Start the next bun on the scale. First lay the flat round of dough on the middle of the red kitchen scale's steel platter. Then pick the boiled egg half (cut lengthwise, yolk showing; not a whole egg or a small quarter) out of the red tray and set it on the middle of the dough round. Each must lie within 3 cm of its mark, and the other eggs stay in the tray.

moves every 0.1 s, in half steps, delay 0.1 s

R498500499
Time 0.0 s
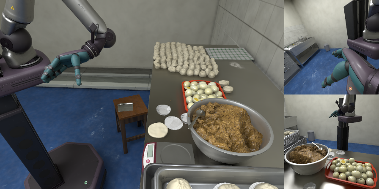C536 R430579375487555417401484504096t515488623i521606624m504606625r487607622l472604602e413487425

Rm500498500
Ri498500500m500481499r500489501l500498501
Ri496500500m500456485r500458494l502476507
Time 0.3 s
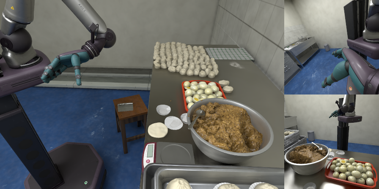C536 R430579374487555417401483504096t515488623i521606624m504606625r487607622l472604602e413487425

Ri495500500m502446462r502437467l506446496
Rm502461457r503451448l507440468
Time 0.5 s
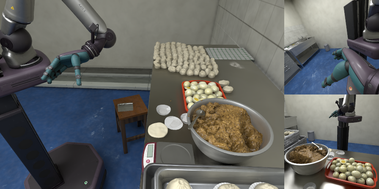C536 R430579374487555417401483504091t515488623i519605624m504582622r487588622l472597606e413487425

Ri498500500m502484471r502479458l505464455
Rl501490466
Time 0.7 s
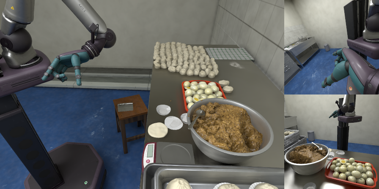C536 R430579374487555417401483504073t515488623i516604624m505547590r489542589l477548596e413487425

Rm500499494
Rt500501500i500499500m500500495r500501495l500501495
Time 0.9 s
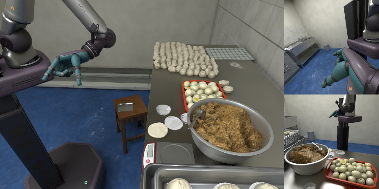C536 R430579374487555417401483504072t515488623i515605624m506544579r490539571l479538566e413487425

R505506503498492503500t500504501i500496501m500500496l501501497
R519520507495480511500t500509502i500492502m500499497r500500498l501500498
